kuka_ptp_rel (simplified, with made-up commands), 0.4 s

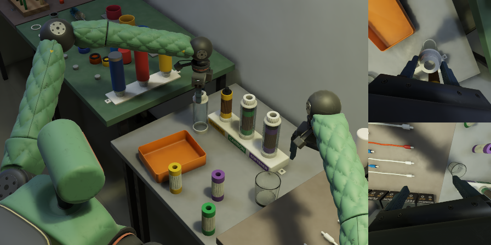R joints 154 69 -129 114 -63 102 -140, 591 -454 233, 0 0 -100, 0 100 0, 110. L joints 124 27 -123 89 -60 76 163, 845 108 81, 0 0 -100, 92 39 0, 57. Torso joints 509. Camera -467 -785 1292, 61 45 -65, 58 -81 -2

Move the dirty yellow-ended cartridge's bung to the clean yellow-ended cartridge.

L: PTP_REL {A1 0.88, A2 -1.10, A3 1.20, A4 -2.55, A5 1.35, A6 2.32, A7 -0.93}
L: GRIP(31.9)
